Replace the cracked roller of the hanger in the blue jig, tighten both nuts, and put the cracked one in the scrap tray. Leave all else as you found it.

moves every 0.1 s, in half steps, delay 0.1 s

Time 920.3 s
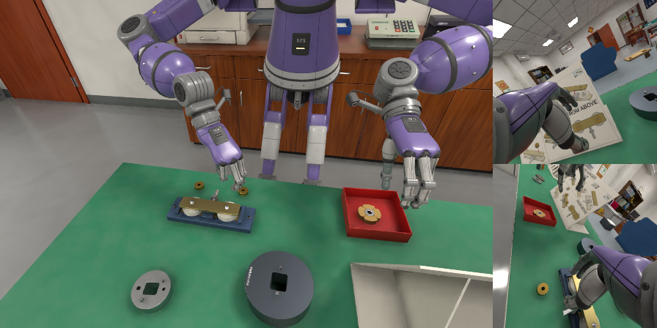C541 R485611369497600500569501428042t515519625i524576626m506575625r490540566e424548443 L564591334493591458498542591067t515494624i524413626m506413625r490460566e637536396

R516506516502424496500i500497500
R518506516502426496500t500507499i500496499m500496499r500500498
R522518520502438498500t500501500i500499500m500499500r500500501
R526542524502464500500t500501500r500500501
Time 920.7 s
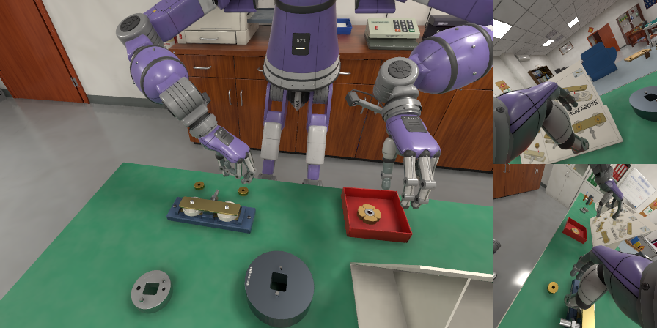C541 R489613372500600500595500470034t515522624i523571625m506572625r490540565e427549438 L564591334493591458498542591067t515494624i524413626m506413625r490460566e637536396

R522546524502482500500t500499500i500501500r500500501
R512526512
hold
hold
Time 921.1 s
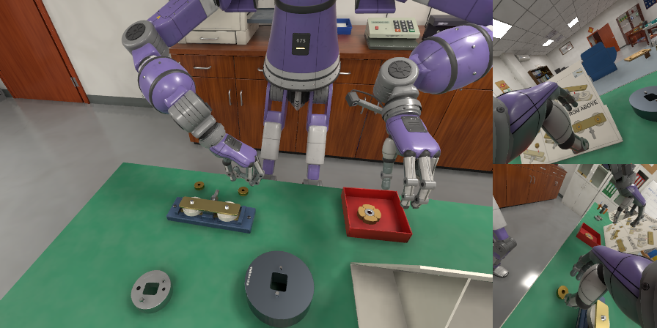C541 R492619375500600500598500478036t515521624i524572625m506572625r490540566e429552437 L564591334493591458498542591067t515494624i524413626m506413625r490460566e637536396

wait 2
R498516502
R496532502
R496540502
R496538502
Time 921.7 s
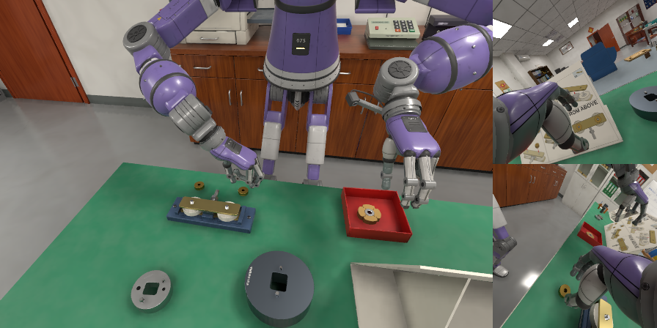C541 R491623376500600500598500478036t515521624i524572625m506572625r490540566e430554437 L564591334493591458498541591067t515494624i524413626m506413625r490460566e637536396

R498534500
R500530500
R500518500
hold
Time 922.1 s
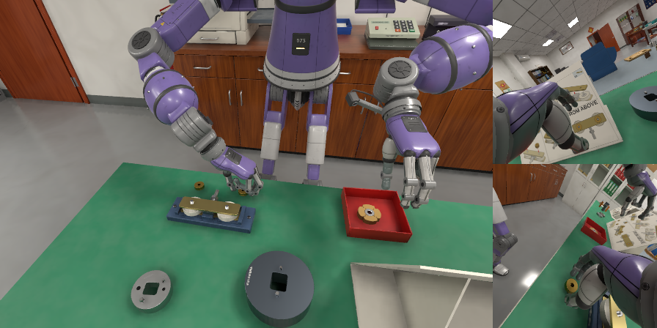C541 R491630376500600501598500478036t515521624i524572625m506572625r490540566e432557437 L564591334493591458498541591067t515494624i524413626m506413625r490460566e637536396

hold
hold
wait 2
Re508522514
Re518542526
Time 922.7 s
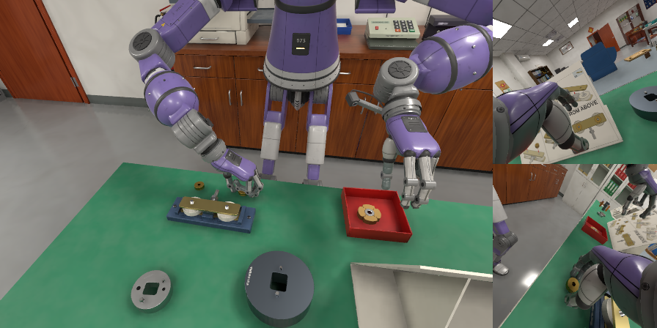C541 R491630375500600500598500478036t515521624i524572625m506572625r490540566e432558438 L564591334493591458498542591067t515494624i524413626m506413625r490460566e637536396

Re524550528
Re526548526
R500502500e530550524
Re534548522
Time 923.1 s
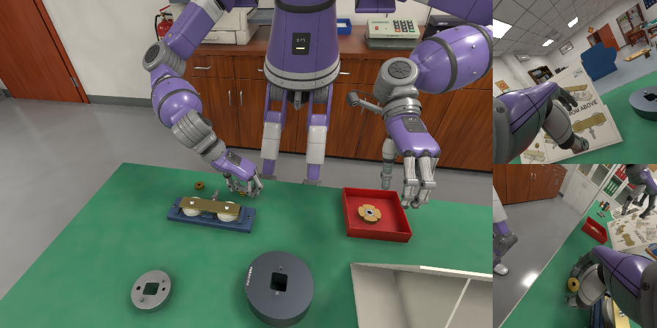C541 R491630376500600500597500478036t515521624i524572625m506572625r490540566e438569444 L564591334493591459498541591067t515494624i524413626m506413625r490460566e637536396

Re540548522
R502500500e546546520
Re550544518
Re554542514
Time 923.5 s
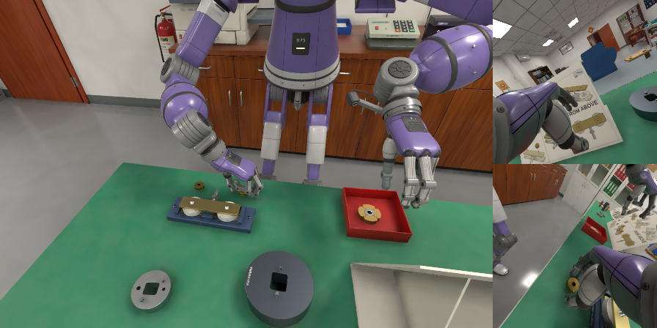C541 R491630376501600500597499478036t515521624i524572625m506572625r490540566e447579448 L564591334493591458498542591067t515494624i524413626m506413625r490460566e637535396

Re558540512
Re560538508
Re542524504
R500500500
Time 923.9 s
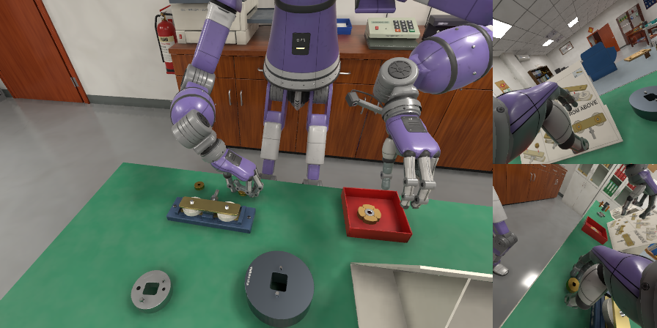C541 R491630376501600500597499478036t515521624i524572625m506572625r490540566e458586450 L564591334493591459498541591067t515494624i524413626m506413625r490460566e637536396

hold
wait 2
Rt500503500i500497500m500496500
Rt500505500i500496500m500495500
Ri500496500m500495500
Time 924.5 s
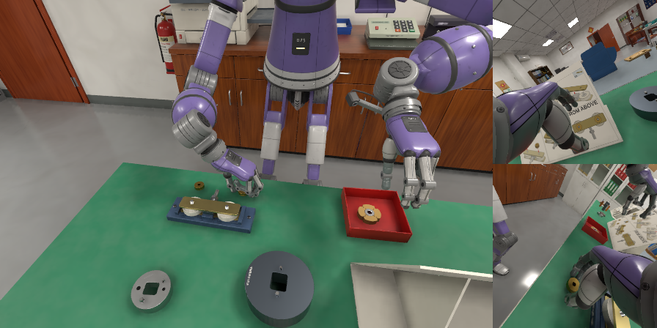C541 R491630376500600500597500478033t515523624i524571625m506570625r490540566e458586450 L564591334493591458498541591067t515494624i524413626m506413625r490460566e637536396

Rt500504500i500496500m500495500
Rt500503500i500496500m500495500
Rt500503500i500496500m500495500
Rt500499500i500496500m500500499
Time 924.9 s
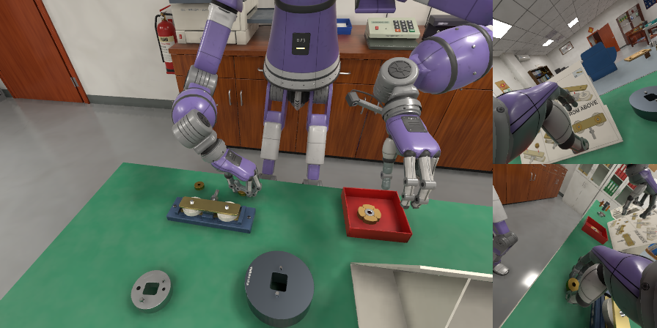C541 R491630376500600500597500478023t515527624i524566625m506565626r490540566e458586450 L564591334493591458498541591067t515494624i524413626m506413625r490460566e637536396

Ri500495500m500500499
Rt500504499i500499500m500497499
Rt501512498i499498499m500494499r500500498
R500494500r500500497
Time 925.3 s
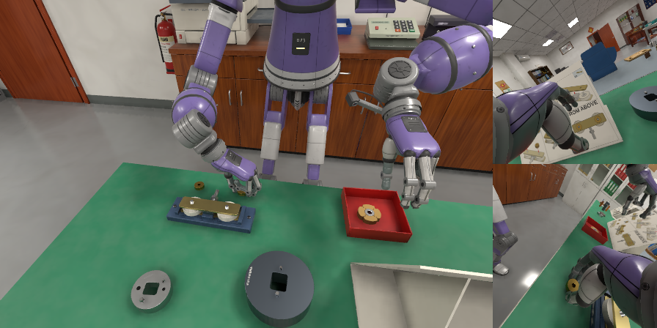C541 R491630376500600500597500478022t515526624i524563626m506564625r490540566e458586450 L564591334493591458498541591067t515494624i524413626m506413625r490460566e637536396

R500472500t500509498r500500497
R500448500t500509498i500496499m499493498r500500497
R500432498t500511497i500494498m499492497r500500497
R498424492r500500497
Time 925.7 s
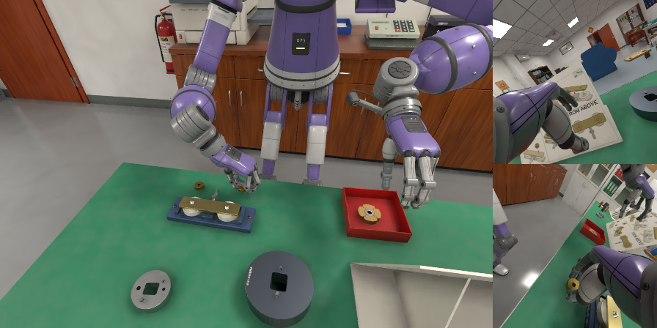C541 R491623376500600500597500478021t516528624i524564625m506564626r490540562e456584449 L564591334493591458498542591067t515494624i524413626m506413625r490460566e637536396

R488428472t500512497m500492497r500500497
R478440452t500513497i499495499r500501497
R470464428
R466484416
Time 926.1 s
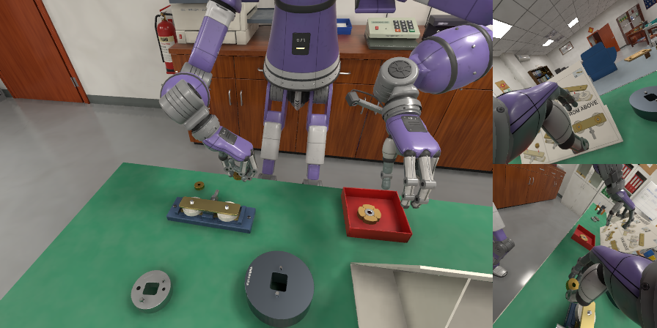C541 R488609369500600500598500478020t515528624i524563625m506563626r490541558e455579438 L564591334493591458498542591067t515494624i524413626m506413625r490460566e637535396

R470498428t501514496m500491496r500501498
R478498448t501516495i499494498m500490496
R488500472t501517495i499493498r500501499
Rr500501499
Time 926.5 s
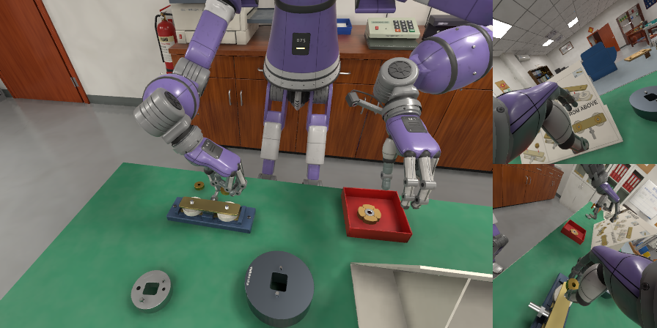C541 R482608355500600501598500478019t516529624i524563625m506563626r490542556e456572428 L564591334493591458498541591067t515494624i524413626m506413625r490460566e637536396

Rm499489496
Ri498493498
hold
hold
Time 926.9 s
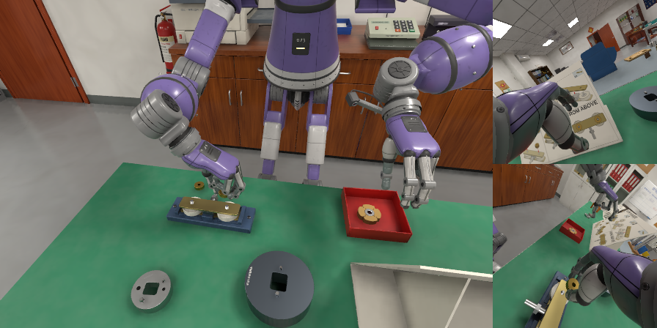C541 R482608355500600500598500478019t516529624i524563625m505563626r490543555e456572428 L564591334493591458498541591067t515494624i524413626m506413625r490460566e637536396

R500518498
R502536498
R502542498
R502536498
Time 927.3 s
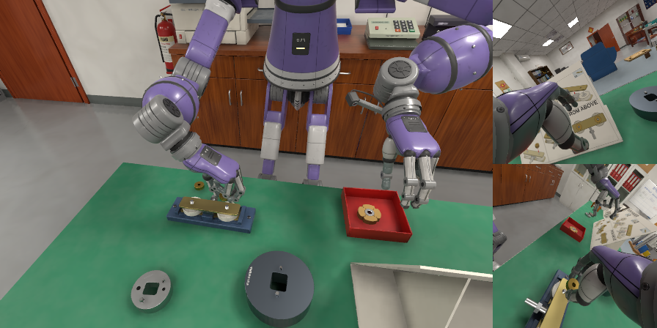C541 R482613354500600500598500478019t516529624i523563625m505563626r490543555e457573428 L564591334493591458498541591067t515494624i524413626m506413625r490460566e637536396

R500526500
R500516500
R500508500
hold
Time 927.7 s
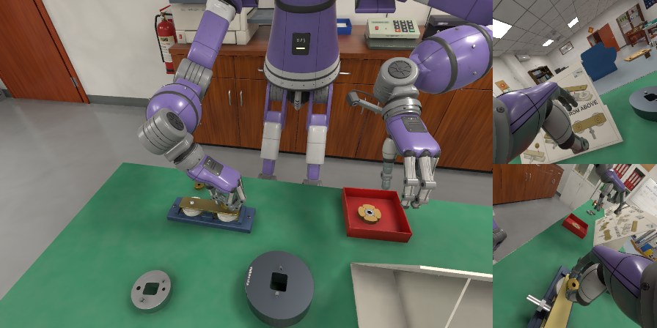C541 R482618354500600500597500478019t516529624i524563625m505562625r490543555e458574428 L564591334493591458498542591067t515494624i524413626m506413625r490460566e637535396

hold
R500504500500516500500
R500504500500536500500
R500504498500564500500t499517495m501491496e510540552
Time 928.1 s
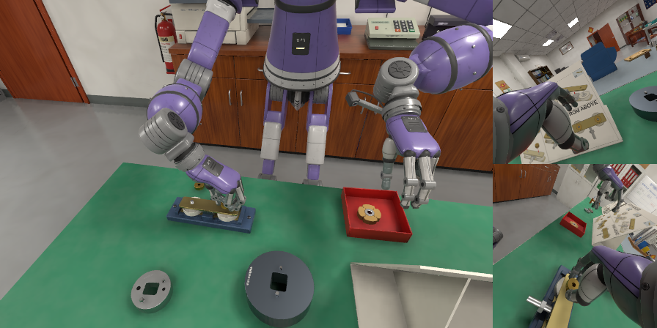C541 R482618354500600500594500466019t516528624i524563625m505562625r490543555e458576431 L564591334493591458498541591067t515494624i524413626m506413625r490460566e637536396

R500504498500586500500
R500504498500602500500
R500504498500602502500e544548560
R498504498498604502500
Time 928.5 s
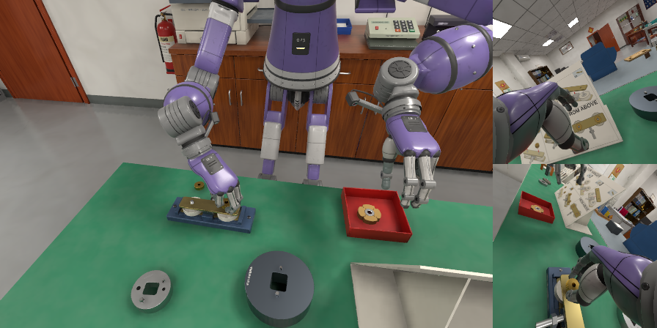C541 R482618354500600501553501415019t514528624i524562625m507562625r490543555e463586444 L564591334493591458498541591067t515494624i524413626m506413625r490460566e637536396

R498504498498604500500e546530536
R498502498498606500500e522512520
R496502498500604500500t503518495i499494498e514502500
R496502500500602502500e510494478
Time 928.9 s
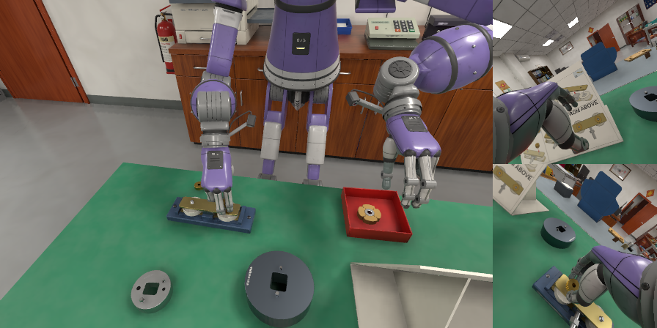C541 R482618354501600501483501402019t514528624i524562625m507562625r490543555e470589448 L564591334493591458498542591067t515494624i524413626m506413625r490460566e637535396

R498502500500604502500e502486458
R498502500498602502500e506478444
R496502500498604502500e536480440
R496502500498602502500
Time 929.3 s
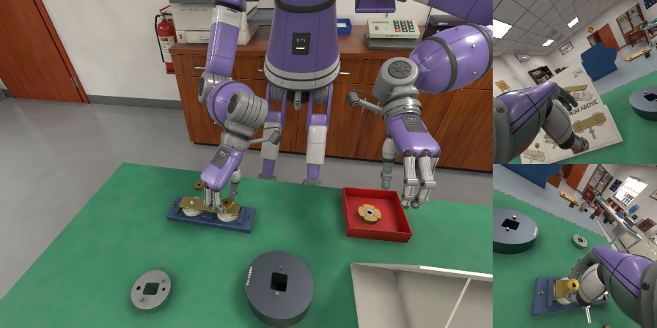C541 R482618354501600500421500439019t514527624i524562625m507562625r490543555e473586438 L564591334493591458498542591067t515494624i524413626m506413625r490460566e636535396

R496502500500596502500
R498500500500562502500
R498500500500526502500
R498500500500506500500
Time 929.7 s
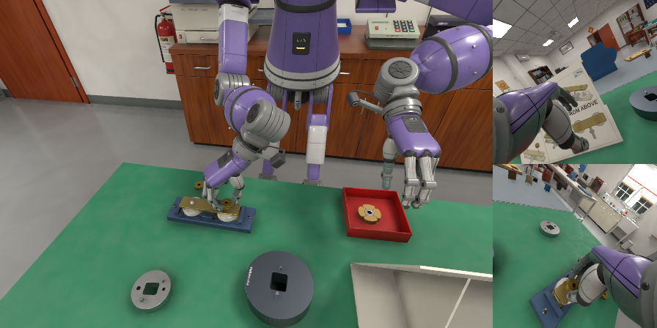C541 R482618354500600500402500480019t514528624i524562625m507562625r490543555e484584431 L564591334493591458498541591067t515494624i524413626m506413625r490460566e636535396

Rt504518495i498495499
Rt503514496i499496499m499493497
R500500500500496500500t501505499i500498499m500498499
R502500500500492500500t499500500i500500499m500501500
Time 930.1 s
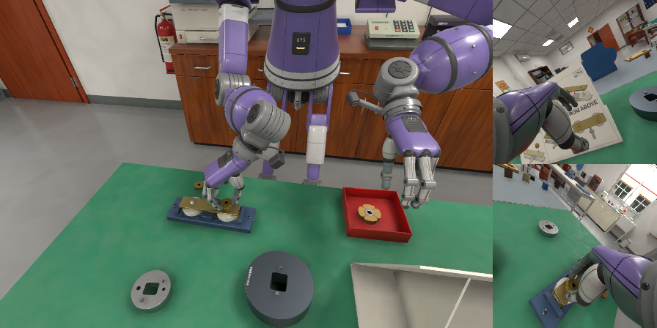C541 R482618354500600500402500480020t515527624i524562625m506562625r490543555e484584431 L564591334493591458498542591067t515494624i524413626m506413625r490460566e636535396

R502500500500484500500t499499500i500501500
R502500500500472500500t499498500i500502500m500502500
R500500500500440500500t499497500i500502500m500502500e444512534
R500500500500406500500t500495500i500506500m500507500r500499502
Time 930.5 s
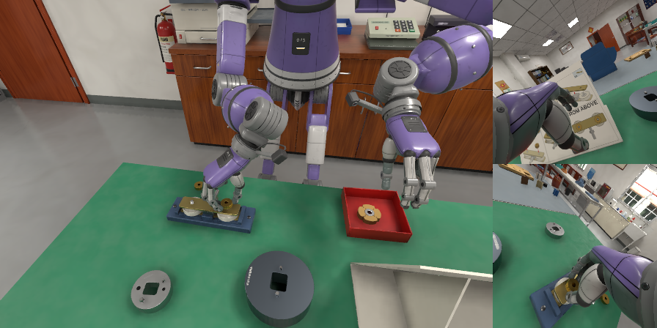C541 R482618354500600500410500457025t514525625i524564625m506565625r490543555e479585435 L564591334493591458498541591067t515494624i524413626m506413625r490460566e636535396

R498500502500390500500t501496500m500507500r500499505
R500500502500384500500t501498500i500505501m500505500r500499506e392488552
R500500500500384498500t501500500r500499505
R500500500502384498500r500499505
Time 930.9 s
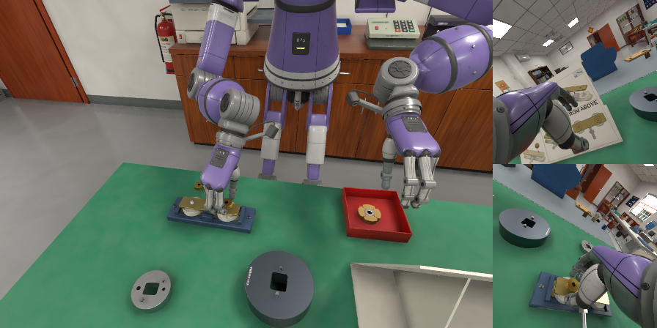C541 R482618354499600500468500405035t515521625i524571626m506572626r490541561e458583445 L564591334493591458498542591067t515494624i524413626m506413625r490460566e637535396

R500498500502382498500r500499504
R498498500500384496500t500501500
R498498498500388496500
R496498498500390496500r500500501
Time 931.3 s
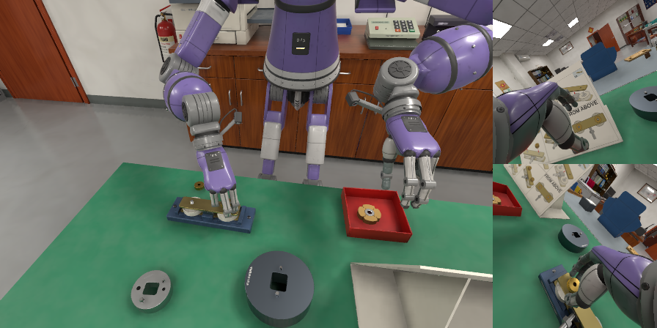C541 R482618355499600501550501413034t515522625i524571626m506572626r490540565e442572443 L564591334493591458498542591067t515494624i524413626m506413625r490460566e637535396

R498498498500392496500
R498498498500390498500
R500498498502388498500
R502498498502386498500
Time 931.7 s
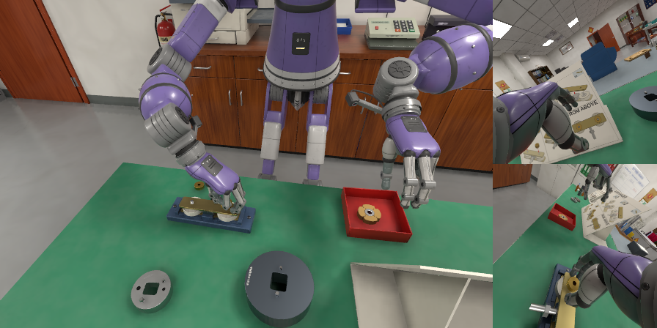C541 R482618354499600500596501474034t515522625i524571626m506572626r490540566e444564429 L564591334493591458498542591067t515494624i524413626m506413625r490460566e636535396

R502496498502384498500
R502498500502386500500
R502496500502422500500
R502496500502466500500
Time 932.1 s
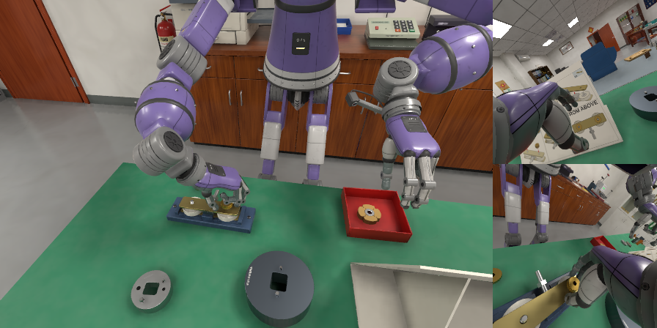C541 R482618354501600500589500545034t515522625i524571626m506572626r490540566e460554410 L564591334493591458498541591067t515494624i524413626m506413625r490460566e636535396

hold
R500498502500498502500
hold
hold
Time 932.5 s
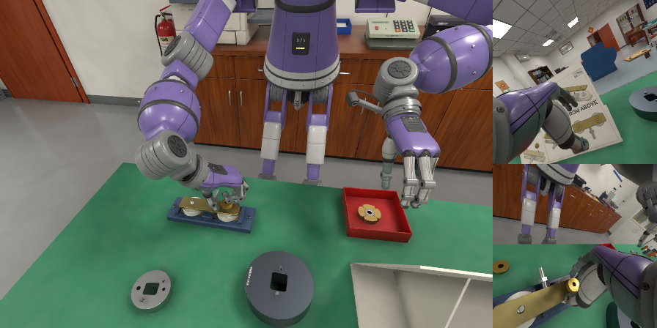C541 R482618354500600500587500549034t515522625i524571626m506572626r490540566e461553409 L564591334493591458498542591067t515494624i524413626m506413625r490460566e636535396

R500502500
hold
Rt500502500i499497500m500498500
R500500500500502500500t500506500i499494500m500495500
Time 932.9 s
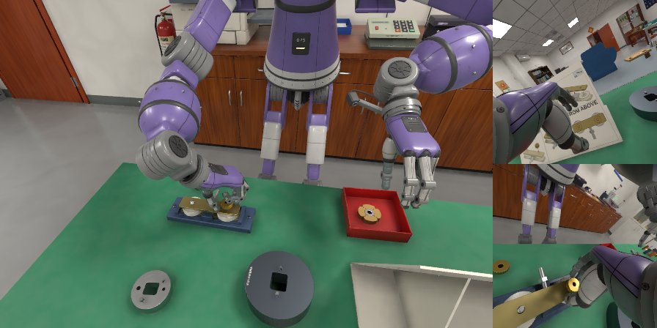C541 R482618354500600500587500549033t515523625i524571626m506571625r490540566e462553409 L564591334493591458498541591067t515494624i524413626m506413625r490460566e636535396

R500500500500504500500i500494500m500495500
R500500500500506500500t500505500i500494500m500494500
Rt500505500i500494500m500494500
R500500500500504500500t500500499i500498500m500494500
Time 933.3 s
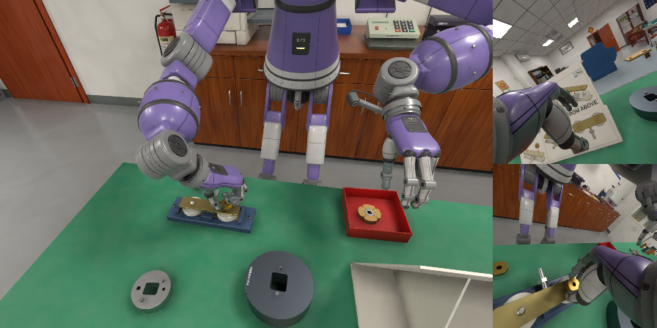C541 R482618354500600500589500546022t515528625i524564626m506565626r490540566e461554410 L564591334493591458498542591067t515494624i524413626m506413625r490460566e636535396

R498500500500506500500t500506499i499496499m500498499
R498500500500508500500t501513496i499494497m500496497r500500497
R498500498500514500500t502519495i499491497m499493496
R500502498500546500500i499490497m499491496r500500497
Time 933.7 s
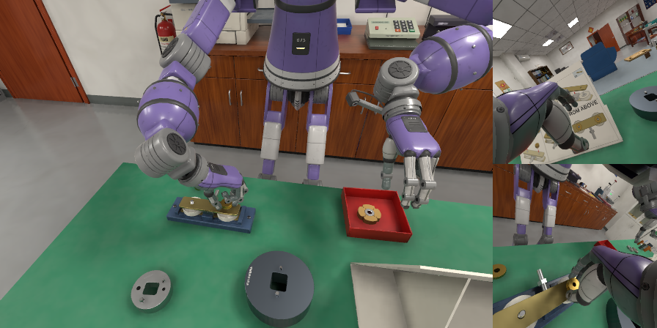C541 R482618354500600500592500540020t515530624i524563626m506565625r490540564e459555411 L564591334493591458498541591067t515494624i524413626m506413625r490460566e637535396

R500500500500586500500r500500497
R500500500498612500500r500500497
R498500500498616500500r500500497e428544602
R498500498498614498500r500500497
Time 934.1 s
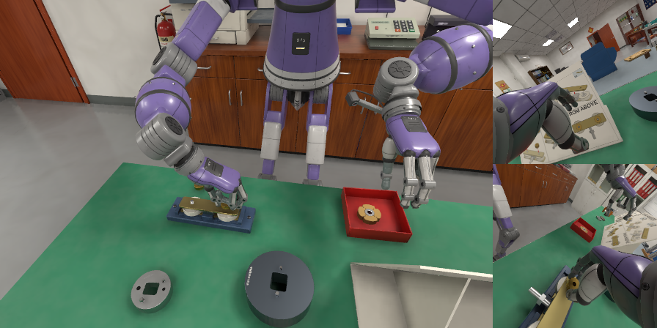C541 R482618354499600501596501472019t515530624i525563626m506565625r490540560e445565429 L564591334493591458498542591067t515494624i524413626m506413625r490460566e637536396

R500500498498612498500e472538584
R500500500498612500500r500501498e500548572
R500500498498610500500
R500500498498612500500
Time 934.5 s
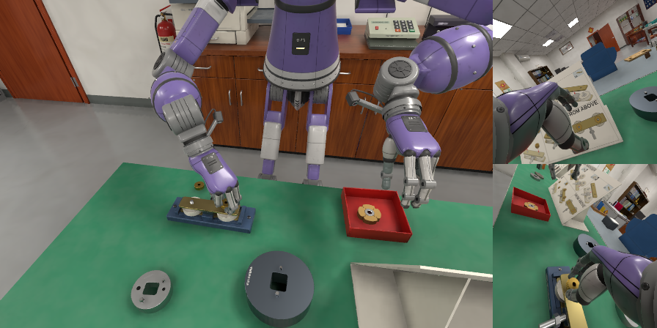C541 R482618354500600501546501411019t515530624i525563626m506564625r490541557e443573444 L564591334493591458498541591067t515494624i524413626m506413625r490460566e637536396

R500500498498614500500t501517495r500501499
R500500498498616500500
R500500498498618502500
R498500498500620502500m500492497r499501499
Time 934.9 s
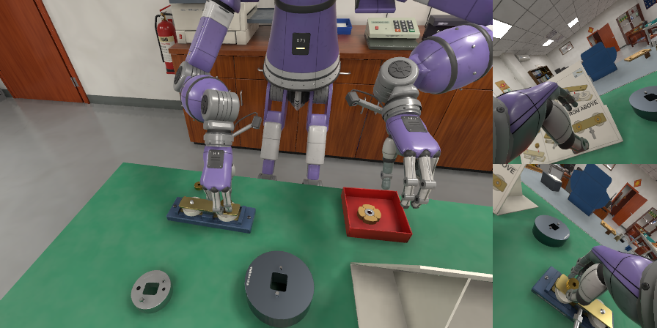C541 R482618354501600500466500406019t515529624i525562626m506564625r490542557e458584445 L564591334493591458498542591067t515494624i524413626m506413625r490460566e637536396

R498500498500618502500e604514450
R500500498500614502500
R500498500502616504500e596482430
R502498500502586504500
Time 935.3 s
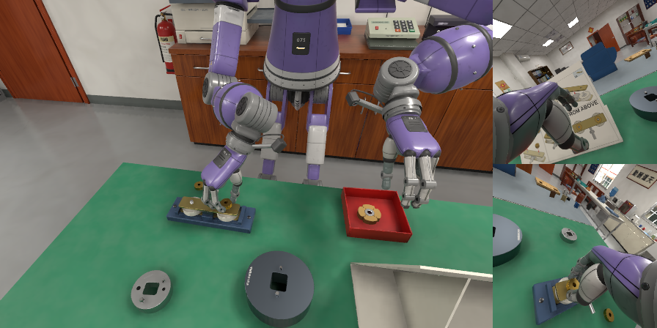C541 R482618354501600499407501463019t514529625i524561625m506564625r489543556e480585434 L564591334493591458498542591067t515494624i524413626m506413625r490460566e636535396

R502498500502542502500
Rt504518494
R500498502
Rt504517495
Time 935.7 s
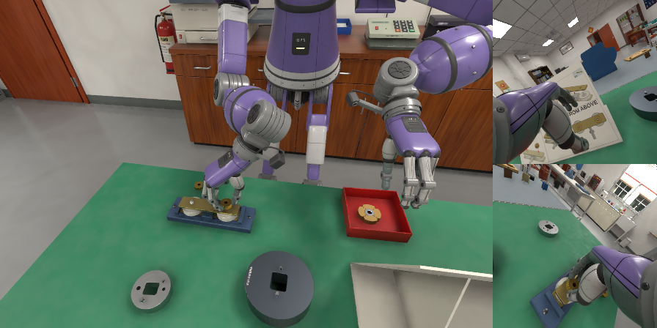C541 R482618354501600500402500481019t515529624i525562626m506564625r489543556e484583430 L564591334493591458498541591067t515494624i524413626m506413625r490460566e636535396

R500498500500498502500t501508498i499496499m500496499
R500500500500494502500t499500500i500499500m500501500
R500500500500488500500t499499500i500501500
R500500500500480500500t499499500i500501500m500502500
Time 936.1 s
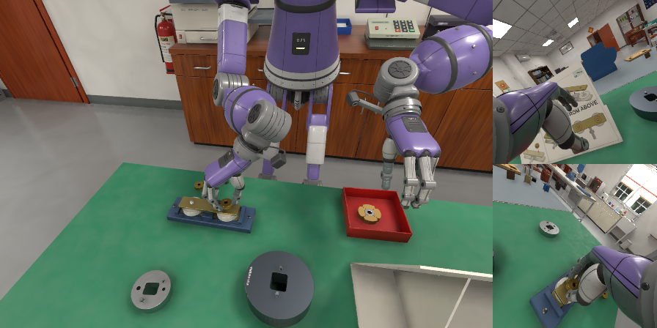C541 R482618354500600500403500476022t514527625i525563626m506565625r489543556e483584431 L564591334493591458498542591067t515494624i524413626m506413625r490460566e637535396

R500500500502454500500t499498500i500502500m500502500
R500500500502418500500t499497500i500503500m500503500
R498502500500392498500t500494500i500508500m500505500r500498504e402508558
R500500500500384498500t501496500i499507500r501497506
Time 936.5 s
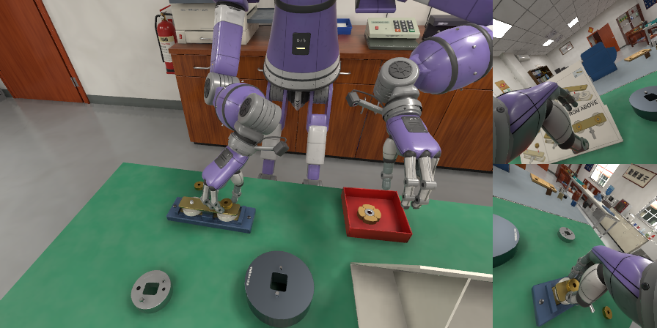C541 R482618354500600500427500431029t514524625i525567626m506569625r489542557e470586439 L564591334493591458498541591067t515494624i524413626m506413625r490460566e637535396

R500500502500384498500t501498500r501497507
R502500502500384498500r500499506e394462532
R500500500500386498500r500500504
R498498500500384498500
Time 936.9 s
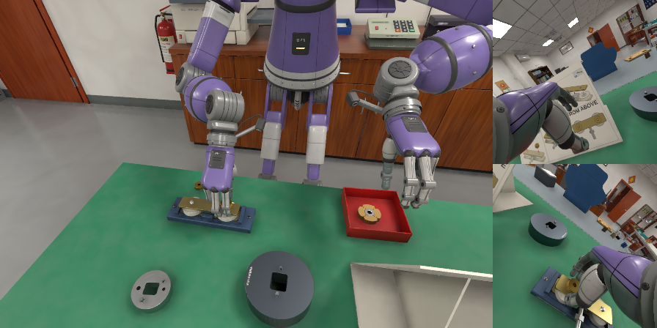C541 R482618354499600501501501400035t514522625i524572626m506571626r490540565e449579445 L564591334493591458498542591067t515494624i524413626m506413625r490460566e637535396

R498500500500384498500
R498498500502388496500
R498498498502388496500
R498498498500390496500
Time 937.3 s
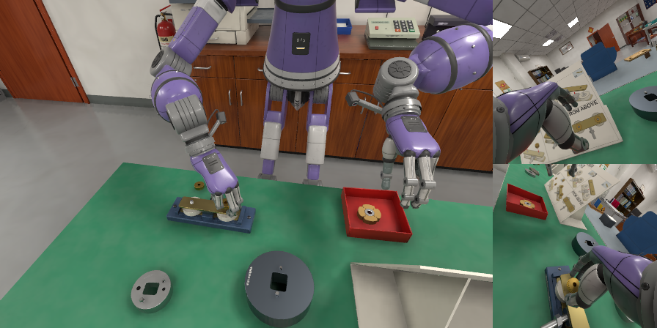C541 R482618354499600501574501433035t514522625i524572626m506571626r490540565e440567438 L564591334493591458498542591067t515494624i524413626m506413625r490460566e636535396

R500498498500390498500
R502498498502388498500
R502496498502386498500
R502498498502384498500
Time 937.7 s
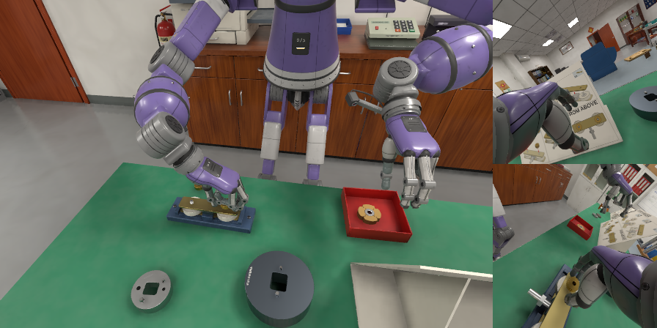C541 R482618354500600500600500507035t514522625i524572626m506571626r490540565e450560420 L564591334493591458498541591067t515494624i524413626m506413625r490460566e636535396

R502498500502406500500
R504496502502448500500
R500498502
R498500502500498502500
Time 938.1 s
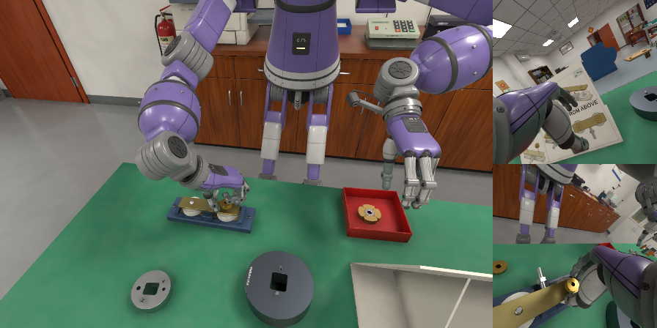C541 R482618354501600500588500548035t514522625i524572626m506571626r490540565e462553409 L564591334493591458498541591067t515494624i524413626m506413625r490460566e636535396

hold
hold
hold
Rt501506500i500493500m500494500
